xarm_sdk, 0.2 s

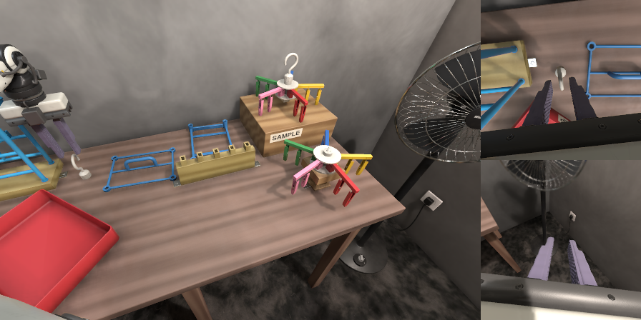R 449 -564 216, 76 -7 -64, -9 -100 0, 28. L 455 658 112, 0 0 -100, 64 -77 0, 32. Base. Head 18 44. Camera 148 25 546, 68 22 -69, 31 -95 0
right.set_servo_cartesian([449.5, -563.6, 215.7, -179.9, -49.9, -5.0])
right.set_gripper_position(184)
left.set_servo_cartesian([454.9, 658.1, 111.6, 179.7, 0.1, 39.5])
left.set_gripper_position(213)
base.move(0.0, 0.0, 0.0)
head.move(18.1, 43.9)

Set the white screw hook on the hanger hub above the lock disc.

right.set_servo_cartesian([449.6, -563.6, 215.7, -179.9, -49.8, -5.0])
left.set_servo_cartesian([454.9, 658.0, 109.6, 179.8, -0.1, 39.5])
head.move(17.9, 44.0)
